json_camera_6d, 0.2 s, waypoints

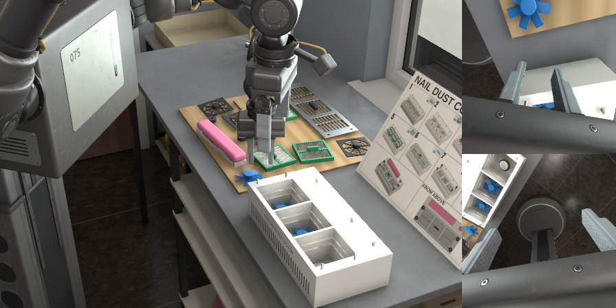R 71 -46 1091, 1 84 54, -31 52 -80, 110. L 73 10 1589, 2 84 54, 100 1 -6, 36. Base. Camera 988, -1 -84 -54
{"right": {"position": [0.071, -0.046, 1.091], "rotation": [0.950, 0.158, -0.269, -0.312, 0.518, -0.796], "gripper": 0.110}, "left": {"position": [0.073, 0.010, 1.589], "rotation": [0.057, -0.538, 0.841, 0.998, 0.013, -0.059], "gripper": 0.036}, "base": [0.000, 0.000, 0.000]}

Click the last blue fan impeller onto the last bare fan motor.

{"right": {"position": [0.071, -0.046, 1.091], "rotation": [0.950, 0.158, -0.270, -0.312, 0.518, -0.796], "gripper": 0.110}, "left": {"position": [0.052, 0.001, 1.645], "rotation": [0.057, -0.541, 0.839, 0.998, 0.017, -0.057], "gripper": 0.036}, "base": [0.000, 0.000, 0.000]}
